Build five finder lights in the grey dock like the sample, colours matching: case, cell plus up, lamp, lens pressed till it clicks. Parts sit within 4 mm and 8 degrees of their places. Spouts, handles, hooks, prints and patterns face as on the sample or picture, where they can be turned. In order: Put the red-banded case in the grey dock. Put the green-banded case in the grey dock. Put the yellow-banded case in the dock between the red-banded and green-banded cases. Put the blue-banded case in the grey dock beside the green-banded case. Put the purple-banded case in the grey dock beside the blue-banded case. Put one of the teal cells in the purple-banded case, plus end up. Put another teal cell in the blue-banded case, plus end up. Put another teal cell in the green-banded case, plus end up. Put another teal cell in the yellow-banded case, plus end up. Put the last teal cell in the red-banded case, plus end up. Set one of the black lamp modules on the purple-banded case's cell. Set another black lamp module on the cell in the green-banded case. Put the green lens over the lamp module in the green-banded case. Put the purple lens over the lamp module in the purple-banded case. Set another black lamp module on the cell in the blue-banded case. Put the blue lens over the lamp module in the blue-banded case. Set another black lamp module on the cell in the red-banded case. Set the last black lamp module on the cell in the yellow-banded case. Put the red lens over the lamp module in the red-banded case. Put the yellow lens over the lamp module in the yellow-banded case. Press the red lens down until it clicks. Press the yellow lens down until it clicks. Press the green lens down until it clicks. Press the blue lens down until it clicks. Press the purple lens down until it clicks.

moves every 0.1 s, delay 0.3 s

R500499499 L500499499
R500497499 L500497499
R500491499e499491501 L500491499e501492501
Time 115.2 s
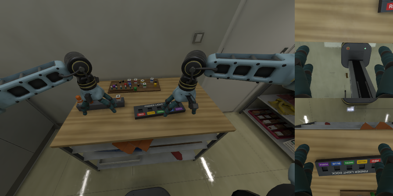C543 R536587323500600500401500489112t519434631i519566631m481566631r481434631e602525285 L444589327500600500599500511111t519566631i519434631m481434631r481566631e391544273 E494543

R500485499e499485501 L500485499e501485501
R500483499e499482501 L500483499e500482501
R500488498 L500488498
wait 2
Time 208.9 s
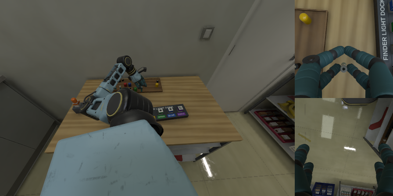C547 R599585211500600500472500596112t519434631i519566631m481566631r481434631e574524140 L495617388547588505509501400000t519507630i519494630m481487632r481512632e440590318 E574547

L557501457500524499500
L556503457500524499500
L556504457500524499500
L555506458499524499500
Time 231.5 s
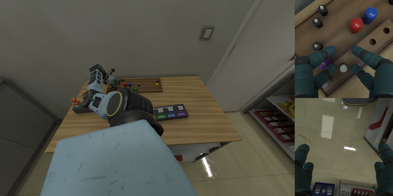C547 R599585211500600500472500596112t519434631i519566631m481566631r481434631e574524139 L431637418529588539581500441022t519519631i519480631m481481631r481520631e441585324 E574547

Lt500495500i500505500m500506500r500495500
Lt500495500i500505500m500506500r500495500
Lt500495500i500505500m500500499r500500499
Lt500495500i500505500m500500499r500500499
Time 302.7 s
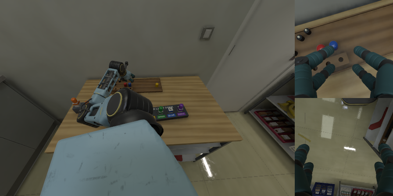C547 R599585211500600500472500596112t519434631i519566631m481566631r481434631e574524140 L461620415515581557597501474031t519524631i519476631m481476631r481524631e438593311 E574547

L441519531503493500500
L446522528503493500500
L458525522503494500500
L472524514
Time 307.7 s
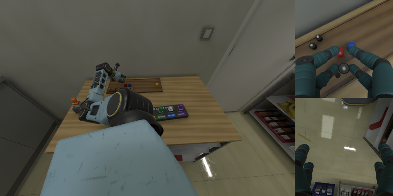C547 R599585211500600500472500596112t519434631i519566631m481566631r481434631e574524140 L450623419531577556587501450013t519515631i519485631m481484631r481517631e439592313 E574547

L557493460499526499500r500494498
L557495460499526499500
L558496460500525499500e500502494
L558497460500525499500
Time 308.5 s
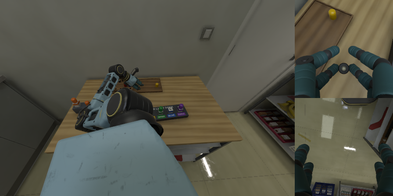C547 R599585211500600500472500596112t519434631i519566631m481566631r481434631e574524140 L488619392556577531547501412013t519515631i519485631m481484631r481516631e438596304 E574547

L556501460500525499500
L556502460500525499500m500507498
L556502460500525499500r500493498
L556504460499525499500
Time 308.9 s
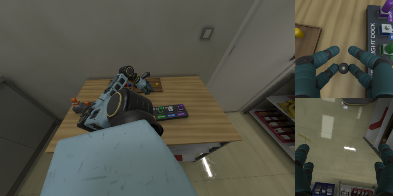C547 R599585211500600500472500596112t519434631i519566631m481566631r481434631e574524140 L507619379562577513520500402013t519515631i519485631m481484632r481516631e440596305 E574547

L556506460499525499500
L554509461499525500500m500508497
L551512463500524500500
L539515471500519499500
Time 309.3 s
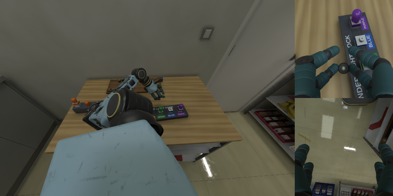C547 R599585211500600500472500596112t519434631i519566631m481566631r481434631e573524140 L526620366564577495492500400013t519515631i519485631m481484632r481516631e443598311 E574547

L527517480500513499500m500508497
L514513489500507499500
Lr500492497
Lm500508497
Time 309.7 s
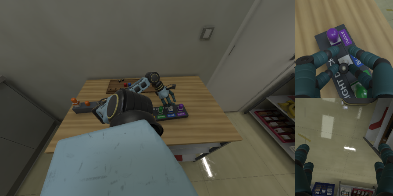C547 R599585211500600500472500596112t519434631i519566631m481566631r481434631e573524140 L541625354560577479468500405013t519515631i519485631m481484631r481516631e448598319 E574547

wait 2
L499501500
L498503500r500491497
L498505500
L498505500m500509497
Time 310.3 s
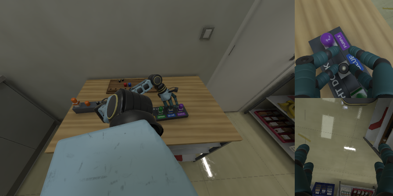C547 R599585211500600500472500596112t519434631i519566631m481566631r481434631e573524140 L544628352560577477464500407013t519515631i519485631m481484631r481516631e450599320 E574547

L499506499
L499506499
L499507499
L499507499
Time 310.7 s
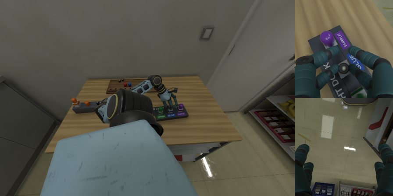C547 R599585211500600500472500596112t519434631i519566631m481566631r481434631e573524140 L544629353560577477464500407013t519515631i519485631m481484631r481516631e450599320 E574547

hold
hold
Lr500490496
hold
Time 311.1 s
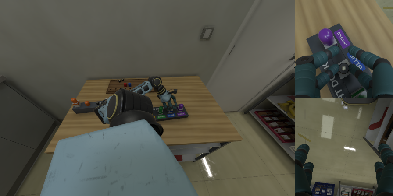C547 R599585211500600500472500596112t519434631i519566631m481566631r481434631e573524140 L543631353560577477464500407013t519515631i519485631m481484631r481516631e450599319 E574547

hold
Lt500502500i500498500m500508496r500492496
Lt500509500i500491500m500500497r500500497
Lt500509500m500498497r500502498
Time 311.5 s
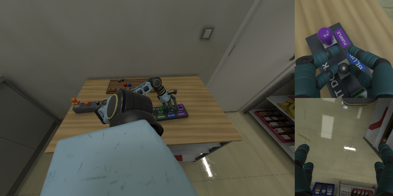C547 R599585211500600500472500596112t519434631i519566631m481566631r481434631e573524140 L543632353560577477464500407013t519515631i519485631m481484631r481516631e450600319 E574547

Li500493500m500497498r500503498
Lm500496499r500504499
Lm500495501r500505501
Lm500495502r500505502
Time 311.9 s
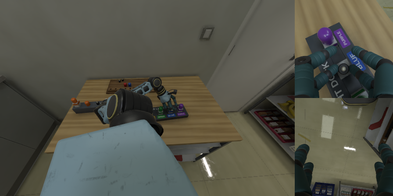C547 R599585211500600500472500596112t519434631i519566631m481566631r481434631e573524140 L543632353560577477464500407026t519522631i519479631m481483629r481517629e450599319 E574547

Lr500504502
hold
Lm500499501
hold
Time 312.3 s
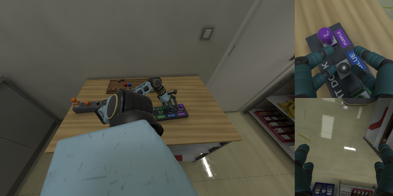C547 R599585211500600500472500596112t519434631i519566631m481566631r481434631e573524140 L543632353560577477464500407032t519524631i519476631m481478629r481522630e450599319 E574547

hold
L498489501t500504500i500496500m500495500r500505500
L495479504500499500500
L484472514500494501500i500496500m500496500
L472471526500489502500e489490501
L460476537499485503500
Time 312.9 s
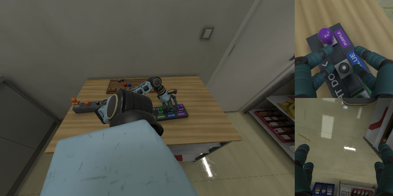C547 R599585211500600500472500596112t519434631i519566631m481566631r481434631e573524140 L543631353560577477464500407035t519526631i519474631m481474631r481526631e450599319 E574547

L454482543499483504500
L451487546499482504500
L451491547500482504500
L450494547500482504500
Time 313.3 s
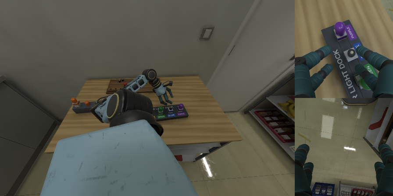C547 R599585211500600500472500596112t519434631i519566631m481566631r481434631e573524140 L534622362561578484475499403040t519528631i519472631m481472631r481528631e447597320 E574547

L450496547500482504500
L449497547500482504500
L449499548500482504500
L449501547500482505500
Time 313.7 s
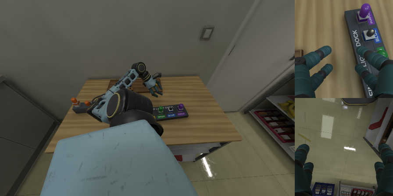C547 R599585211500600500472500596112t519434631i519566631m481566631r481434631e573524140 L518619378559580495495497400040t519528631i519471631m481472631r481528631e444594319 E574547

L449502547500482505500
L449504547500482505500e499486513
L449505547500482504500e500485515
L450507547500482504500
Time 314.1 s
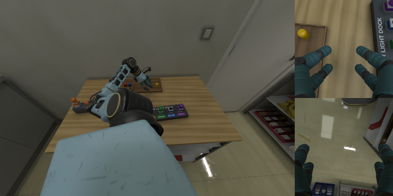C547 R599585211500600500472500596112t519434631i519566631m481566631r481434631e574524140 L502619394556583506516496401040t519528631i519471631m481472631r481529631e444592321 E574547

L450509547501482504500
L450512547501482505500
L451515545501482505500
L453520543500482505500
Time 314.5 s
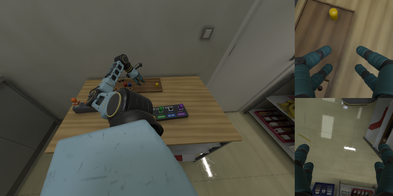C547 R599585211500600500472500596112t519434631i519566631m481566631r481434631e574524140 L485621410551585515535496406040t519528631i519471631m481471631r481529631e444587326 E574547

L457524539500483505500
L467527530500486504500
L477526519501490504500
L487518509501494503500
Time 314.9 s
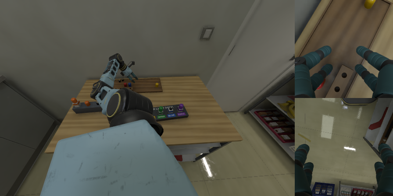C547 R599585211500600500472500596112t519434631i519566631m481566631r481434631e574524139 L469626425543587524553497415040t519528631i519471631m481471631r481529631e448582334 E574547

hold
L497503500
hold
hold
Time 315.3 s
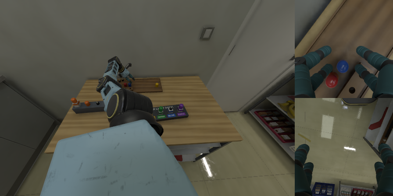C547 R599585211500600500472500596112t519434631i519566631m481566631r481434631e573524139 L462634432538588528562499421040t519528631i519471631m481471631r481529631e454578340 E574547

hold
L500508499
L499517498
L499523498
L499524498
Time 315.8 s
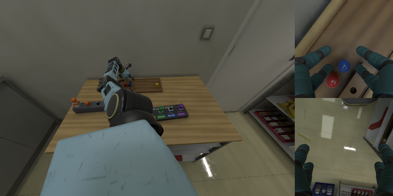C547 R599585211500600500472500596112t519434631i519566631m481566631r481434631e574524139 L462634432537588529562500422040t519528631i519471631m481471631r481529631e454579341 E574547

L499517499
hold
hold
hold
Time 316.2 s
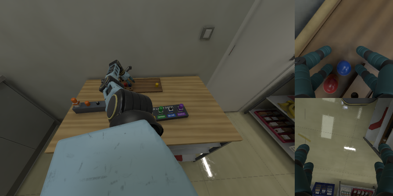C547 R599585211500600500472500596112t519434631i519566631m481566631r481434631e574524139 L462641432537588529562500422040t519528631i519471631m481471631r481529631e457580342 E574547

hold
L500498498t500495500i500505500m500505500r500496500
L500498497
Lt500495500i500505500m500505500r500496500
L499499498t500495500i500505500m500505500r500496500
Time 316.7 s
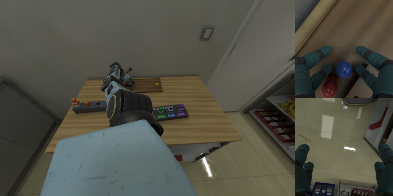C547 R599585211500600500472500596112t519434631i519566631m481566631r481434631e573524139 L461643432537588529562500422040t519528631i519471631m481471631r481529631e458580343 E574547

Li500505500m500505500r500496500
Lr500496500
Lr500498500
Lt500496499i500506498m500507498r500494499
